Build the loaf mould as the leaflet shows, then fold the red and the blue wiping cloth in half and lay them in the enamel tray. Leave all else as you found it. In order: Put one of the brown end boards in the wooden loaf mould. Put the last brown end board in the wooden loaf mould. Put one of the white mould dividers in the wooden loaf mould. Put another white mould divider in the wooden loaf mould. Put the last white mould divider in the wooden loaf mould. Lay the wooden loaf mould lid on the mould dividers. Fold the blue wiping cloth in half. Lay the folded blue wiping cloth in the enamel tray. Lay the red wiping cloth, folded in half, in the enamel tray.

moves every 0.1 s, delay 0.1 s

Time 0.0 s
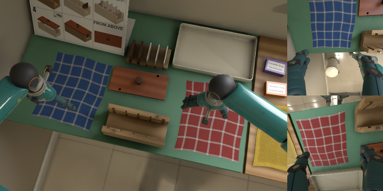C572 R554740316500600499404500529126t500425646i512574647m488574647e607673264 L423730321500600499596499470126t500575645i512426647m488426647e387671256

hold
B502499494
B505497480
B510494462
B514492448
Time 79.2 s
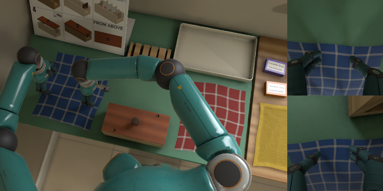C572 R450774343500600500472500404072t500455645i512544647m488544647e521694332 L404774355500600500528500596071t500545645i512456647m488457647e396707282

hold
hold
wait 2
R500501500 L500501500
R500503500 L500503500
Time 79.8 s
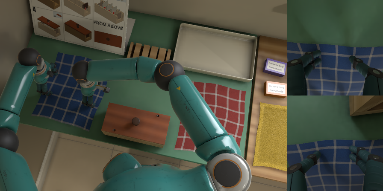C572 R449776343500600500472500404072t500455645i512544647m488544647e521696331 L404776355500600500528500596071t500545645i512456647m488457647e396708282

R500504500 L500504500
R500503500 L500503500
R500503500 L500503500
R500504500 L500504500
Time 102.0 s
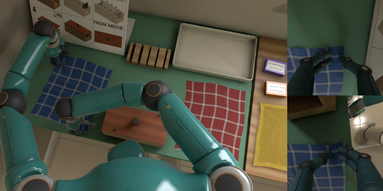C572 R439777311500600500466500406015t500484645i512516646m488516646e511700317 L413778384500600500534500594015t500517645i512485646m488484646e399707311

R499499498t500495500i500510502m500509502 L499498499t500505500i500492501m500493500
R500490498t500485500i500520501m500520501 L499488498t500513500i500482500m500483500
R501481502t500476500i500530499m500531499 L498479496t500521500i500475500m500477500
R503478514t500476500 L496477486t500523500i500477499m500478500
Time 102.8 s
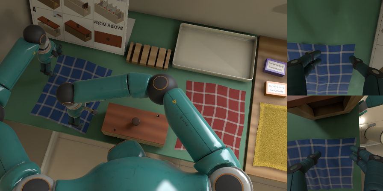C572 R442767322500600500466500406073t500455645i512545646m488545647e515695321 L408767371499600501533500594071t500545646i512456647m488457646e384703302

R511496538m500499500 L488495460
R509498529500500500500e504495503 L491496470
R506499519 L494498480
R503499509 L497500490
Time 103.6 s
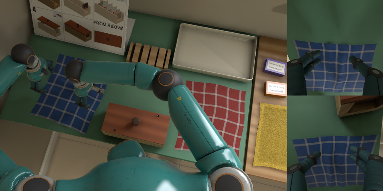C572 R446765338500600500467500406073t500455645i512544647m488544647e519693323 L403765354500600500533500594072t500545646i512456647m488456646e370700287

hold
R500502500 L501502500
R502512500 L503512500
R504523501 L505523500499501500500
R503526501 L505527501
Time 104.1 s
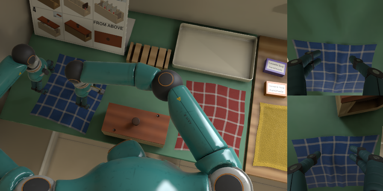C572 R447767338500600500467500406073t500455645i512544647m488544647e519695323 L403767354500600500532500595072t500545646i512456647m488456646e370701287

R501521501 L502524501
R500512500 L500514500
R500504500
L500500500
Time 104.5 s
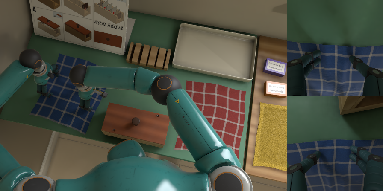C572 R447776339500600500467500406073t500455645i512544647m488544647e518700321 L405777354500600499533501594072t500545646i512456647m488456646e372706288

hold
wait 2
R500501500
R500502500 L500502500
R500503500 L500503500
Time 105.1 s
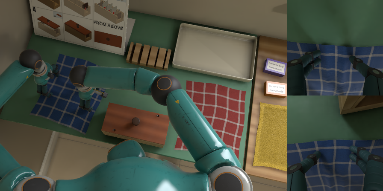C572 R447777339500600500467500406073t500455645i512544647m488544647e518700321 L405777354500600500533500594072t500545646i512456647m488456646e372706288

R500503500 L500504500
R500504500 L500504500
L500505499
R500503500
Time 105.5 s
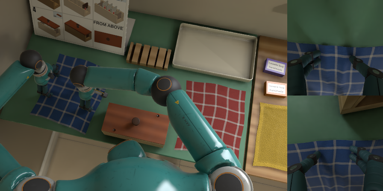C572 R447777339500600499467499406072t500455645i512544646m488544646e518700321 L405777354500600500533501594072t500545646i512456646m488456646e372706288

hold
L500504500501500499500
hold
Ri500500501 Lm500500501
Rt500501501
hold
R500503500500500500500 L500504500500500500500
Rt500501500m500501500
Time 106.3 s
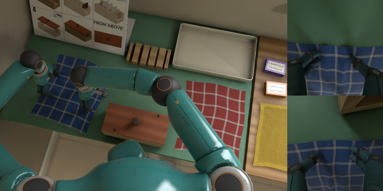C572 R447777339499600499467499406072t500454646i512544646m488544646e518701321 L405778354500600499533501594072t500545646i512456646m488456646e372706288

R501503501i500501501
L500504499500500499500
hold
Ri500501500
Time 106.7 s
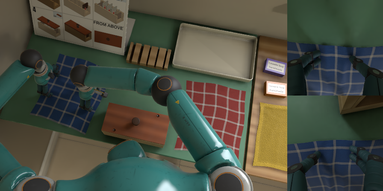C572 R447777339499600499467498406072t500455646i512544647m488544646e518701321 L405778354500600499533501594072t500545646i512456646m488456647e373706289

R500503500
hold
L500504500500500500500
R500503500499500500500
Rt500508500i500492500m500491500 L500504499499500500500t500492500i500509500m500508500
Rt500512500i500488500m500488500 Lt500488500i500512500m500512500
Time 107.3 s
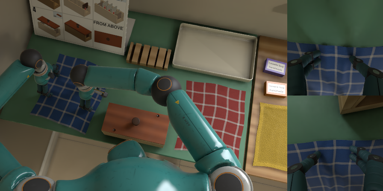C572 R447777339499600498467498406072t500455646i512544647m488544646e518701321 L405778354500600498533502594072t500545646i512456647m488456647e373706289

Ri500488500m500488500 Li500512500m500512500
Rt500499500i500488500m500488500 L500504500500500500500t500502500i500512500m500512500
Ri500488500m500488500 Li500512500m500512500
Ri500488500m500488500 L500504500i500512500m500504500
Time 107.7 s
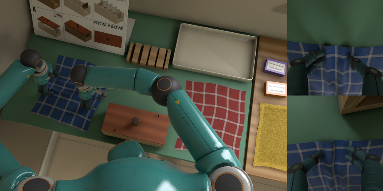C572 R447777339499600498467498406058t500458646i512535647m488529647e518701321 L405777354499600498533502594058t500540646i512466647m488465647e373706289

Ri500491500m500488500 Lt500499500i500505500m500501500
Rt500501500i500498499m500495500 Lt500486498i500508498m500509498
Rt500514498i500489497m500494497 Lt500473494i500518495m500518495
Rt500527495i500479494m500487494 Lt500466490i500527492m500526492
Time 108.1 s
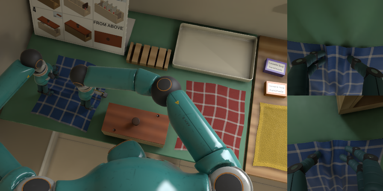C572 R447777338499600498467497406052t500456646i512532647m488518647e518701321 L405778354499600497533503594049t500536645i512469647m488471646e373706289

Rt500535491i500474492m500480491 Lt500472490i500526492m500523493
Rt500531490i500478493m500481492 Lt500481493i500520494m500518495
Rt500521492i500483495m500484495 Lt500489497i500514497m500513497
Rt500511497i500487498m500488498 Lt500490497i500512497m500512497
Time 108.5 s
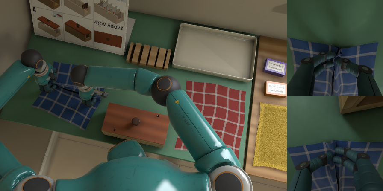C572 R447777339499600498467498406000t500489638i512505639m488500639e518701321 L405778354500600498533502594000t500507637i512493641m488493641e373707289

Rt500511497i500490498m500487497 Lt500488496i500513496m500513496
Rt500513495i500489497m500486495 Lt500487495i500514495m500514495
Rt500514494i500489496m500485494 Lt500486494i500515494
Rt500512495i500490497m500487495 Lt500488495i500513495m500513495
Rt500511496i500492497m500488495 Lt500489495m500512495
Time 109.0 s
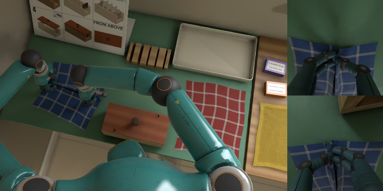C572 R447777339499600498467498406000t500489641i512501642m488497642e518701321 L405778354500600498533502594000t500507640i512495643m488495643e373707289

R501502501t500507498i500495498m500492497 Lt500493498i500509497m500509497
R501499501t500503500i500499500m500496499 Lt500496499i500507498m500506498
R501497500t500500501i500501501m500498500 Lt500499501i500504499m500504499
R500495500t500493502i500510503m500509503 Lt500501502i500502500m500502500
R500493501t500482503i500525504m500528504 Lt500502502i500501500m500501500
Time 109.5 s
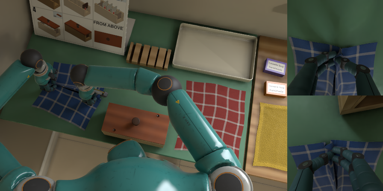C572 R448776339499600498467498406000t500487642i512502644m488497644e519700321 L405778354500600498533502594000t500508641i512496644m488494645e373706289

Rt500475503i500533503m500533503 Lt500503502
Ri500526501m500532501 Lt500503502i500500501m500500501
Ri500516499m500520499 Lt500503501i500499501m500499501
Lt500503501
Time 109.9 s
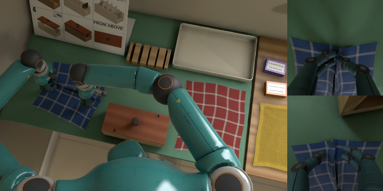C572 R448774339499600498467498406047t500465646i512531648m488527648e519699322 L405778354500600498533502594000t500511644i512496645m488495645e373706289

hold
Lm500498501
Lt500502501i500498501
R499501499
R499504496504499498500
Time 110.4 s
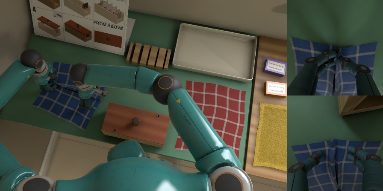C572 R448774339499600498467498406059t500462646i512538647m488538647e519699322 L405778354500600498533502594000t500513644i512496645m488495645e373706289

R498507494507499497500
R498505496505500498500
hold
hold
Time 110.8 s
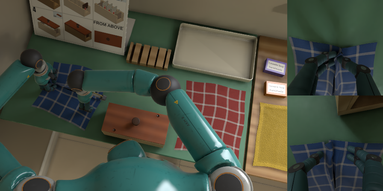C572 R447776337502600504468505406059t500462646i512538647m488538647e517699321 L405778354500600498533502594000t500513644i512496645m488495645e373706289

R500501500
R500502500
R500503500
R500504500
R501504502i500501500m500501500
R502503506
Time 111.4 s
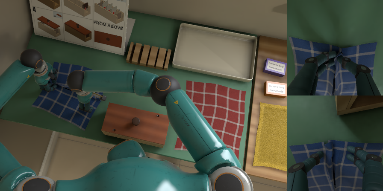C572 R447776337502600504468504406059t500462646i512537646m488537646e517700321 L405778354500600498533502594000t500513644i512495645m488495645e373706289

R504503511i500501501
R505503514
R506503514m500497500
R504503510i500491500
